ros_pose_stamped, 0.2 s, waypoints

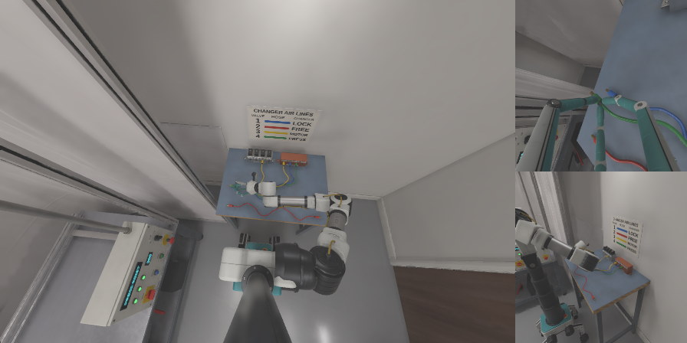R 445 187 76, 22 74 -64, -18 -62 -77, 9, tips 0 -14 200, 7 5 200, -10 4 200. Base. Camera 38 0 1150, 44 4 -89, 9 -100 0
pose: {position: {x: 0.4449, y: 0.1873, z: 0.0765}, orientation: {x: -0.897, y: 0.131, z: -0.060, w: 0.419}}
gripper: {position: 0.0092}
thumb: {thumb_x: 0.0000, thumb_y: -0.0137, thumb_z: 0.1995}
index: {index_x: 0.0066, index_y: 0.0049, index_z: 0.2001}
middle: {middle_x: -0.0103, middle_y: 0.0043, middle_z: 0.1998}
base: {forward: 0.0000, left: 0.0000, turn_left: 0.000}

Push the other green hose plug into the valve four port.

pose: {position: {x: 0.4826, y: 0.1731, z: 0.1020}, orientation: {x: -0.864, y: 0.181, z: -0.094, w: 0.461}}
gripper: {position: 0.0000}
index: {index_x: -0.0044, index_y: 0.0013, index_z: 0.1961}
middle: {middle_x: -0.0009, middle_y: 0.0046, middle_z: 0.1969}
base: {forward: 0.0001, left: 0.0000, turn_left: 0.000}
